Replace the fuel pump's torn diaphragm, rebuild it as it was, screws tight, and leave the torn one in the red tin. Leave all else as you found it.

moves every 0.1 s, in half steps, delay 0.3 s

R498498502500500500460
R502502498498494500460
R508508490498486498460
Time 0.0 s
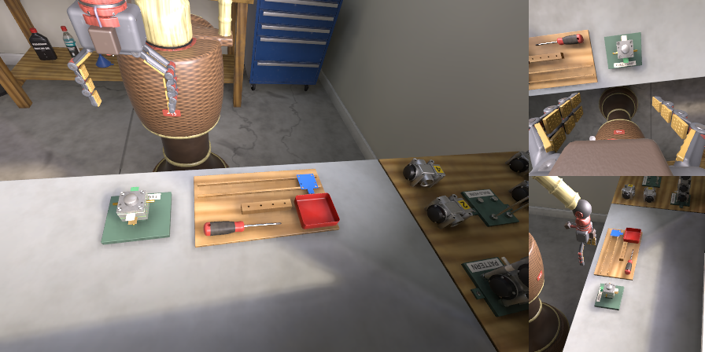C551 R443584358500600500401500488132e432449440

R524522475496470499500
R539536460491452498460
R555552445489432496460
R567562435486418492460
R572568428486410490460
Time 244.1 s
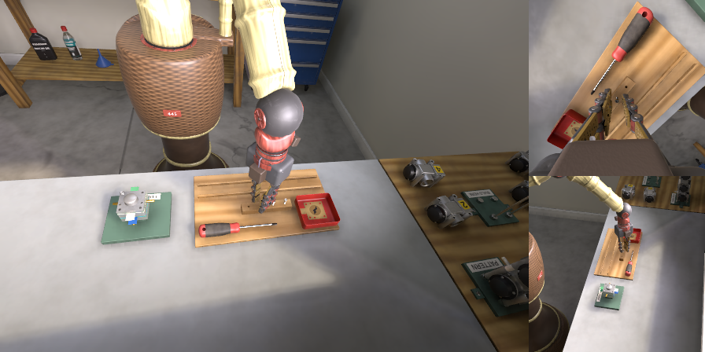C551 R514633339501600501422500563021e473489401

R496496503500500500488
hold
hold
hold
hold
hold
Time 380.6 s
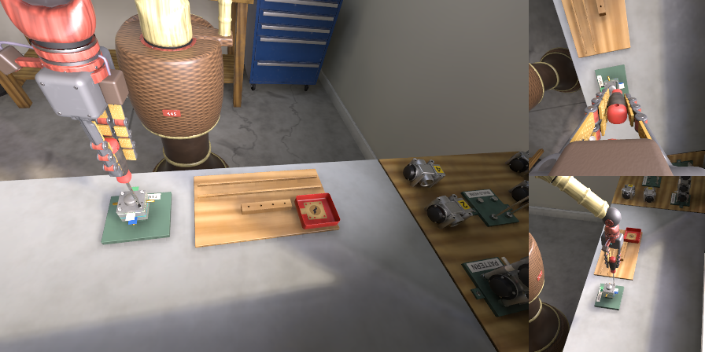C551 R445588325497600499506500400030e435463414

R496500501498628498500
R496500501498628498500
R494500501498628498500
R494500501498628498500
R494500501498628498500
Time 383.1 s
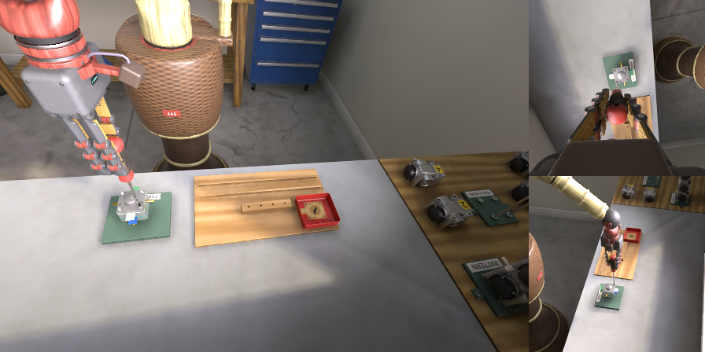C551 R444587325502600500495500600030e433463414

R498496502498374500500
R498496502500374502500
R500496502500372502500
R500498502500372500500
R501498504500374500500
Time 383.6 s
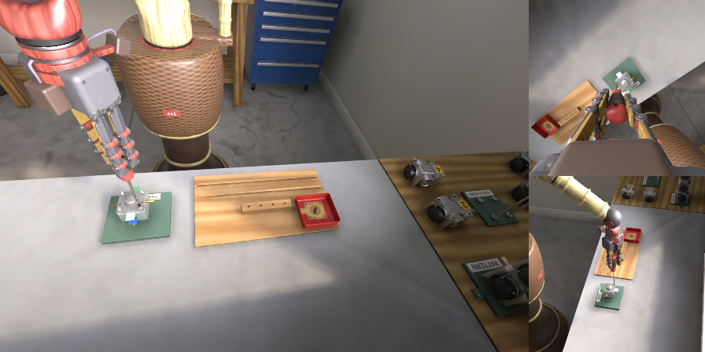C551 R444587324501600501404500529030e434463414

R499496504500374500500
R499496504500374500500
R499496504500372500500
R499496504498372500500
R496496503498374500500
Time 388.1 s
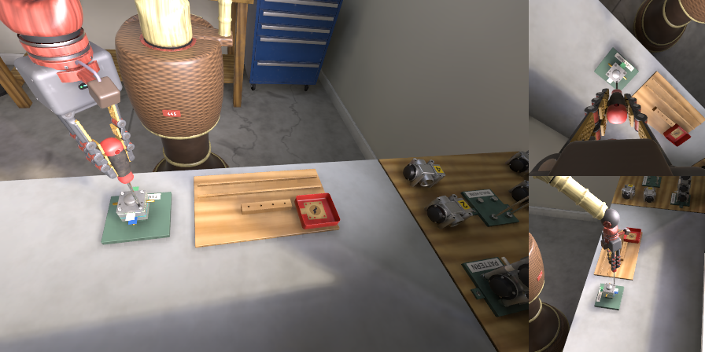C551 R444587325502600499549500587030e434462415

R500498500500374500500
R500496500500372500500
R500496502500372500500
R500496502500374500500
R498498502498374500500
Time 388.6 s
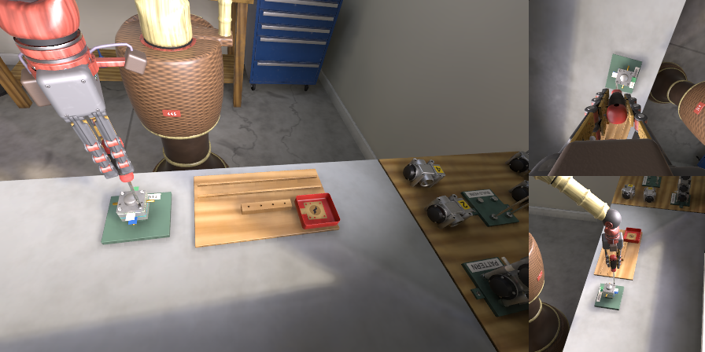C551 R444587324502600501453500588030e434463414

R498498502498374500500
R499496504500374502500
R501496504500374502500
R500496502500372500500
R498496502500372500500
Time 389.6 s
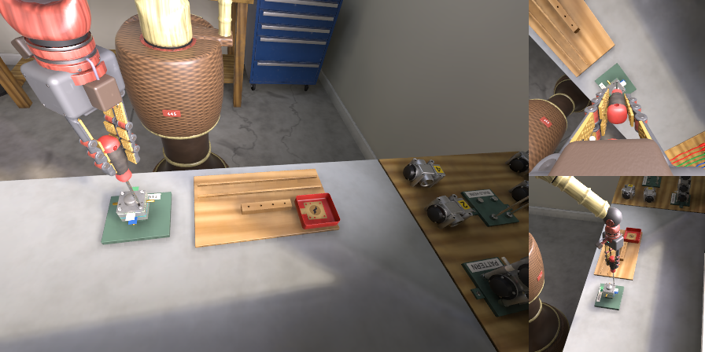C551 R445587325498600501470500405030e435463414

R496496503500382500500
R496496503500424500500
R496496503500468500500
hold
hold
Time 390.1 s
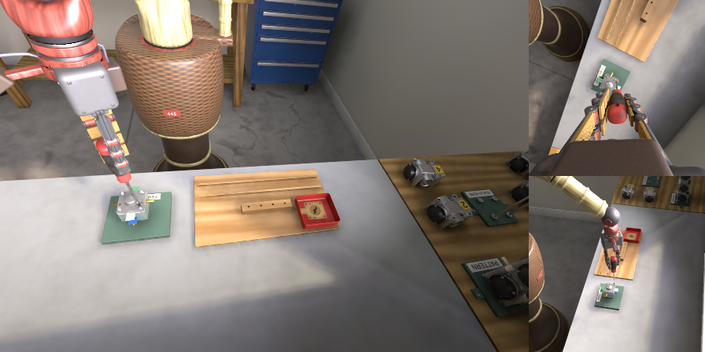C551 R445587325499600498569500428030e435462415

R498502502
R498508502500508500500
R500508502500550500500
R500502500500594498500
R500500500500620498500
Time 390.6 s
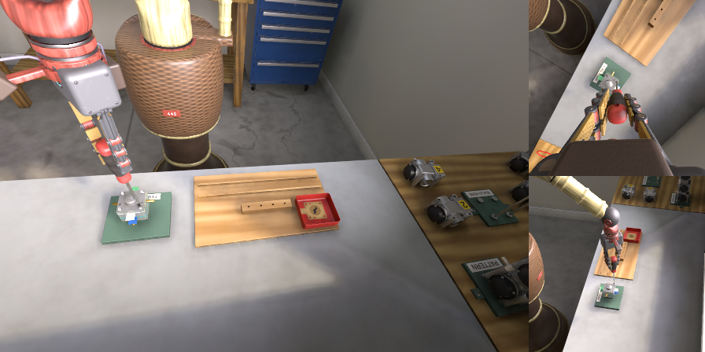C551 R445588325499600498573500432030e435462415

R500500500500628498500
R500500500500630498500
R500500500500628498500
R498500500500628498500
R498500500500628498500
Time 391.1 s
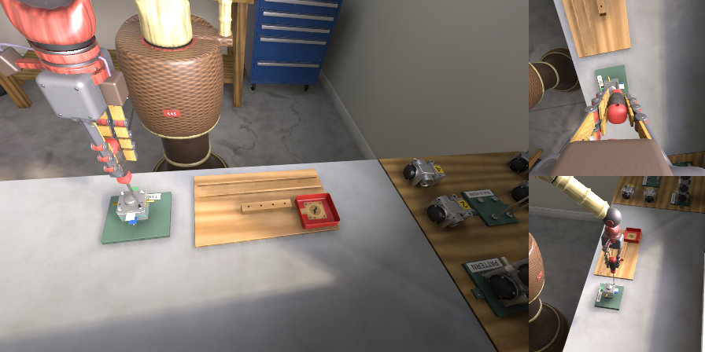C551 R445588325498600500506500400030e435463414

R496500501498628498500
R496500501498628498500
R496500501498628498500
R496500501500628498500
R494500503500628498500
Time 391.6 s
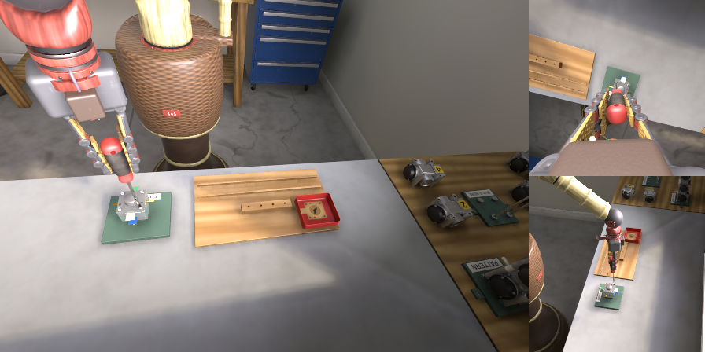C551 R445588324498600502408499461030e435464412

R494500503498628498500
R495500505498628498500
R497500505498628498500
R497500505500628498500
R499500504500628498500
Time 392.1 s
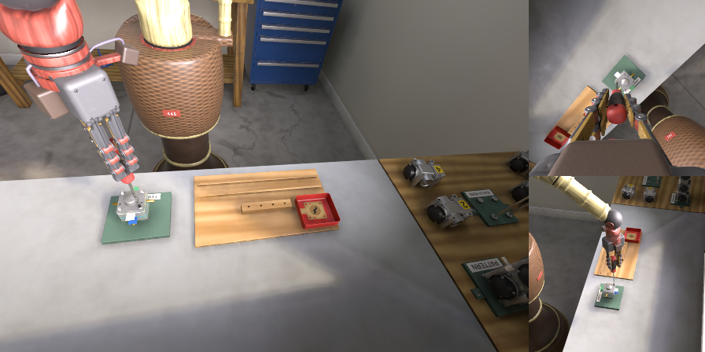C551 R444588324501600502418499557030e434464412

R499500504500628498500
R499500504500628500500
R499500504500628500500
R501500504500620500500
R501494504498578500500
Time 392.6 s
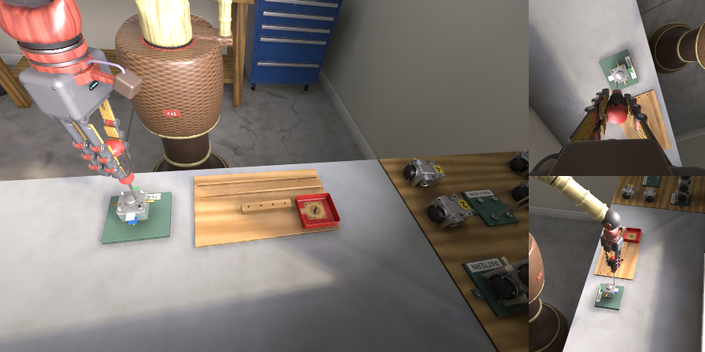C551 R444588325502600500526500597030e433463414

R499488504498524498500
R498486502500458498500
R496490501500406500500
R496496499500378500500
R498498498500374500500
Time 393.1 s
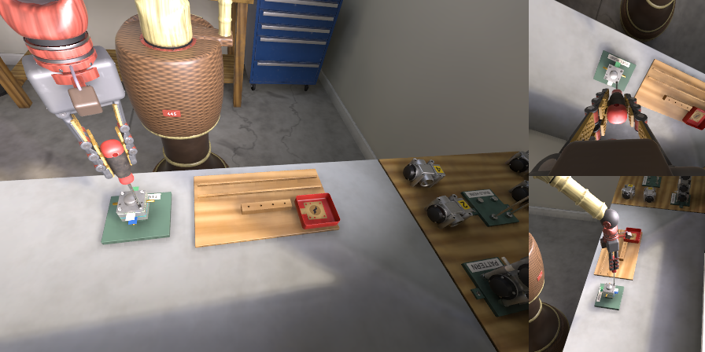C551 R444588325501600498578500562030e434463415

R498496500500374500500
R500496502500374502500
R500496502500374500500
R500496500500374500500
R498496500500374500500
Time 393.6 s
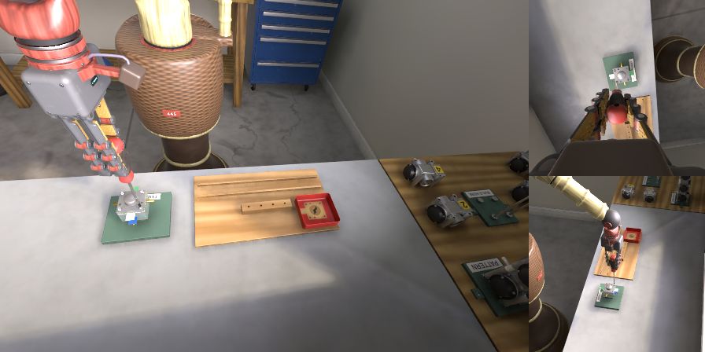C551 R444587324502600501484500599030e433463414

R498496502500372500500
R500498502500372500500
R500496502498374500500
R500496502498374502500
R499496504500374502500
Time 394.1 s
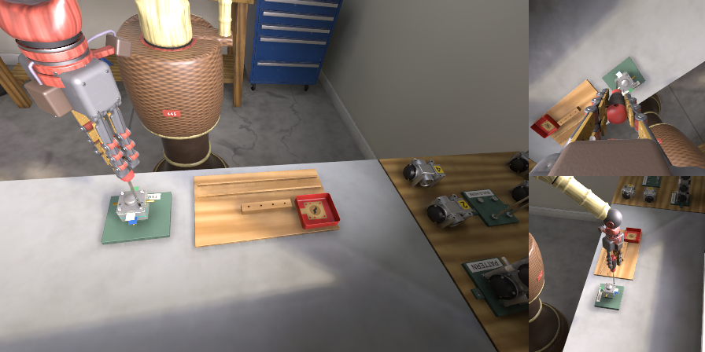C551 R445587324501600502404500529030e434464413

R499498504500374502500
R499496504500372500500
R499496504500372500500
R499496504500374500500
R499496504500374500500
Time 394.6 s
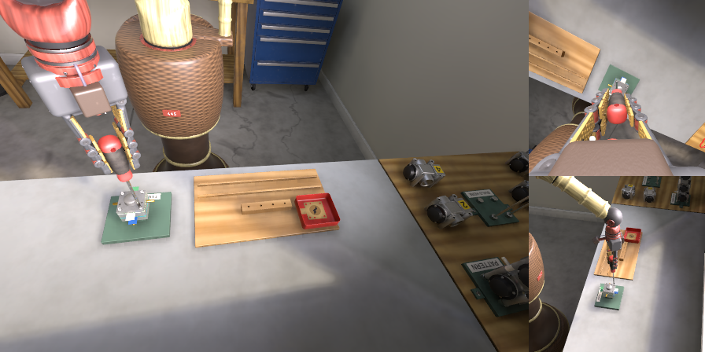C551 R445587324498600501432499427030e435464413

R498496502500374500500
R496496503500372500500
R496496503500380500500
R497496505498422500500
hold
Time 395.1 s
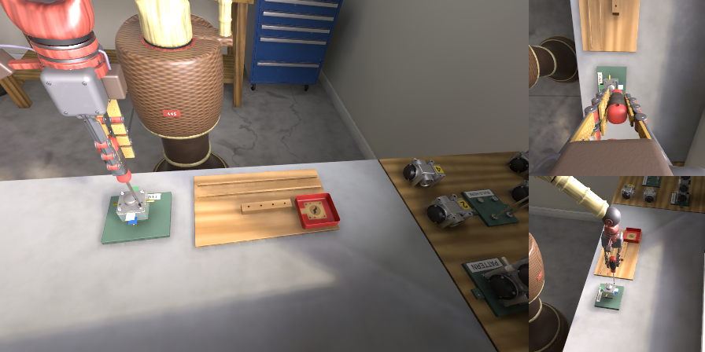C551 R445587325498600499536500407030e435463415

hold
R498496500500500500500
hold
hold
R496502503
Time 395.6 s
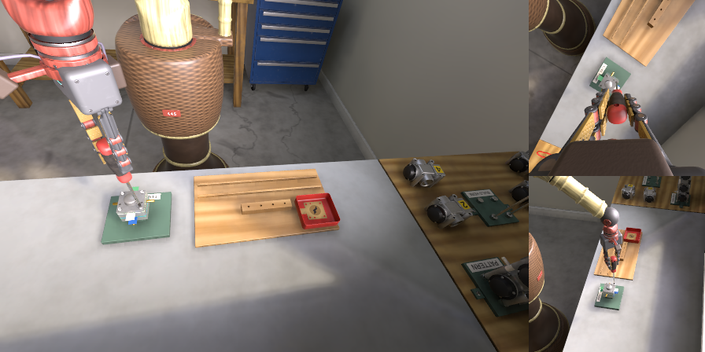C551 R445587325499600498573499432030e435462416

R496508503500508500500
R498506502500548500500
R500500500500594498500
R500500500500622498500
R500500500500628498500
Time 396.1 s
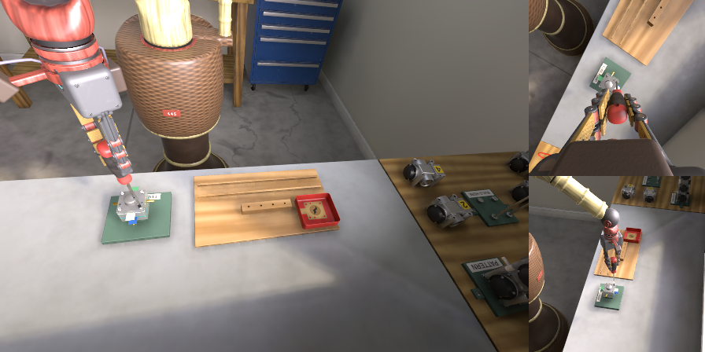C551 R445588325499600498570500429030e435463415

R500500500500628498500
R500500500500626498500
R498500500500626498500
R498500500500628498500
R496500501498628498500
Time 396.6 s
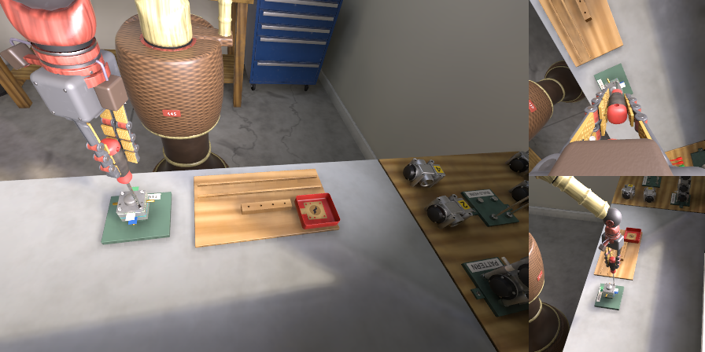C551 R445588325497600500483500401030e435464414

R496500501498628498500
R496500501498628498500
R496500501498628498500
R494500503498628498500
R494500503498628498500
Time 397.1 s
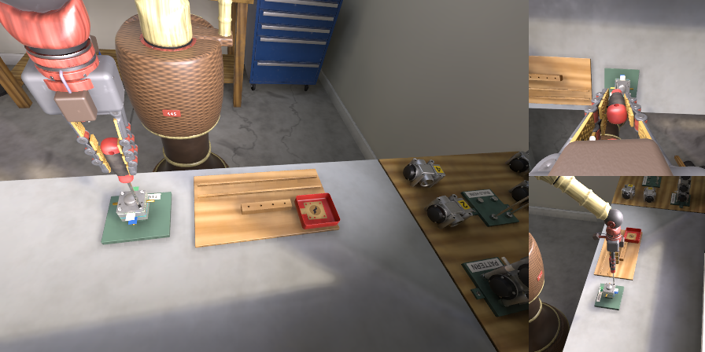C551 R445588324499600502402499482030e435464412

R494500503498628498500
R496500503500628498500
R497500505498628498500
R497500505498628500500
R497500507498628500500
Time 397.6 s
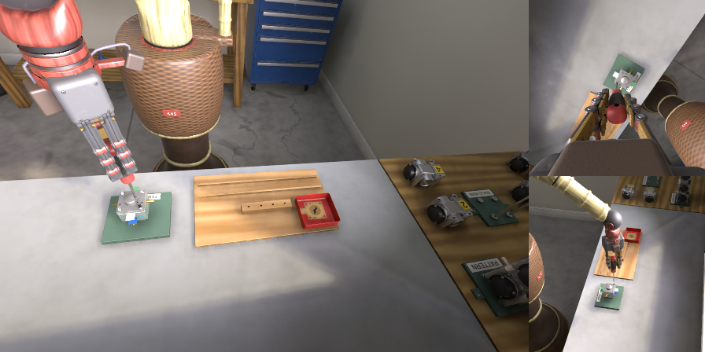C551 R444588324501600502441499581030e434464412

R499500504500628500500
R499500504500628498500
R499500504500620498500
R499500504498580500500
R499500504498536500500
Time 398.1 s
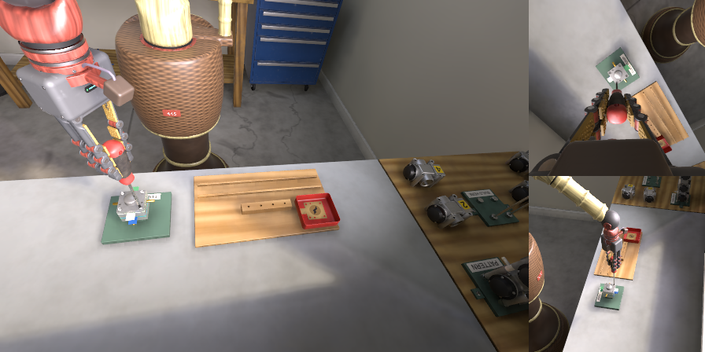C551 R444588325502600500547499588030e433463414

R498500502500510500500
hold
hold
R496498503500490500500
R498496502500478500500
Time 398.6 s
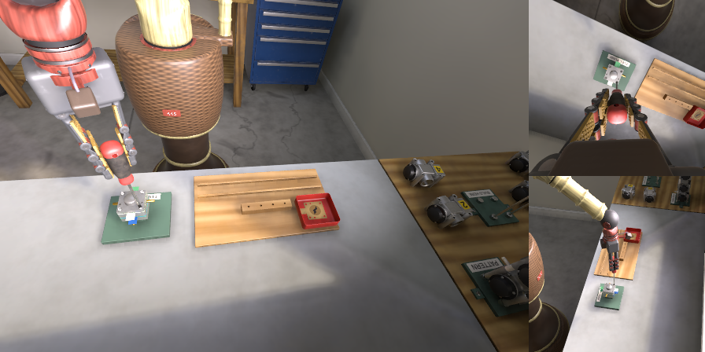C551 R444588325501600498581500559030e434463415

R498492502500480500500
R498486502500482500500
R496482503498450500500
R496480503498406500500
R496482501500382500500
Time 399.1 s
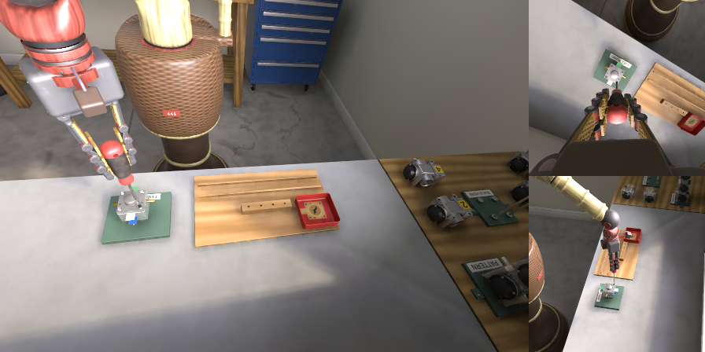C551 R444588325501600499574500567030e434463415

R498486500502378500500
R494492503502378500500
R491492506500376500500
R485492509498376500500
R482494513498376500500
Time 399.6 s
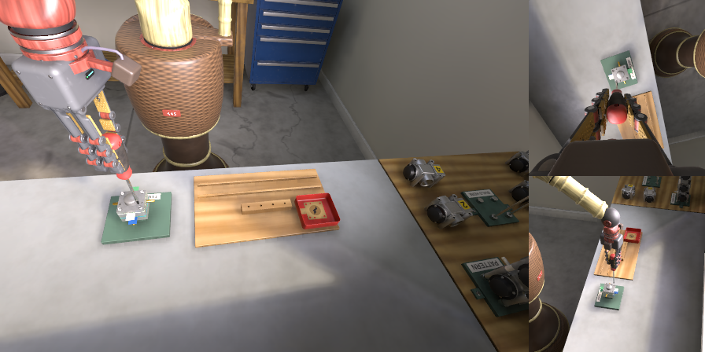C551 R444585325502600501497499600030e433462415

R479496516500376502500
R475498517500376502500
R475498519500378502500
R475498519500378500500
R475496519500376500500
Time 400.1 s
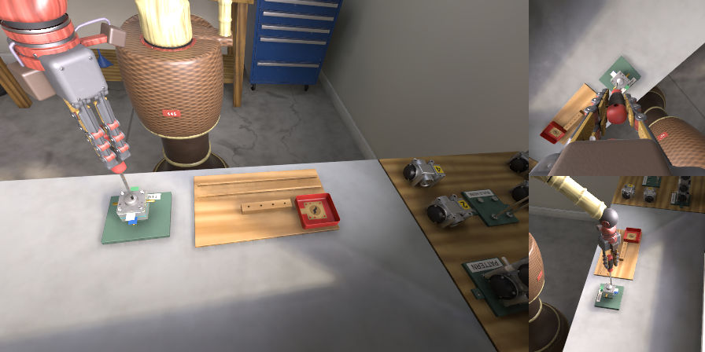C551 R441584327501600502415500553030e432461416

R477496518500376502500
R481496518500376502500
R484496515500376502500
R488498512500376500500
R491502508500376500500
